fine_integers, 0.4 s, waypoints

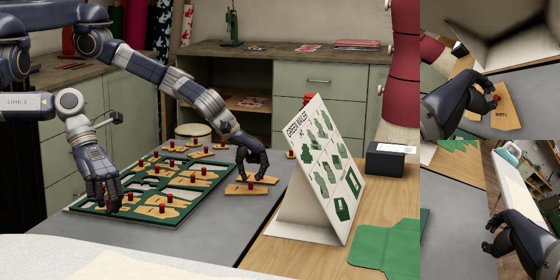R 462 -379 112, 0 0 -100, 87 -50 0, 30, tips 15 24 124, 24 69 125, 6 69 125, -10 40 66, -22 39 60. L 659 71 49, 0 0 -100, -88 -47 0, 21, tips 15 -29 125, 24 -64 126, 7 -65 125, -10 -41 66, -21 -39 59. Base. Camera 1099 -1389 612, -35 89 -29, 93 36 -1
46165,-37898,11181,-27182,-15715,24,3027,1516,2370,12404,2372,6911,12539,615,6882,12532,-1000,4011,6558,-2164,3926,5960,65856,7104,4908,-26917,16107,-14,2063,1495,-2892,12470,2357,-6383,12583,658,-6526,12548,-969,-4073,6571,-2090,-3914,5947,0,0,0

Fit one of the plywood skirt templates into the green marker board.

46167,-37891,11183,-27187,-15717,26,3037,1533,2377,12406,2368,6905,12541,613,6888,12529,-1005,4002,6531,-2140,3929,5968,65872,7018,2949,-26905,16121,-22,410,1501,-3538,12471,2367,-5263,12601,659,-5598,12557,-971,-4071,6519,-2151,-3919,5885,-2,2,0
